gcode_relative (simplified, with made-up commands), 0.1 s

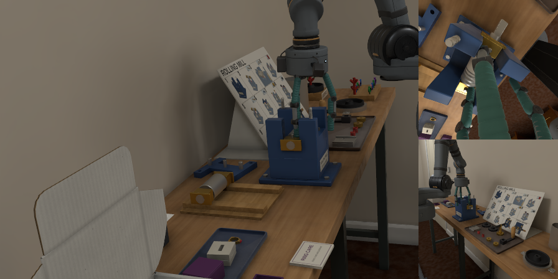R 413 100 128, 4 1 -100, -29 -96 -2, 92. Base. Camera 82 1393 511, 41 -87 -28, -91 -39 -12

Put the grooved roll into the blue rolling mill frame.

G91 G1 X0.0 Y0.0 Z0.0 A0.0 B0.0 C0.0 S83.1
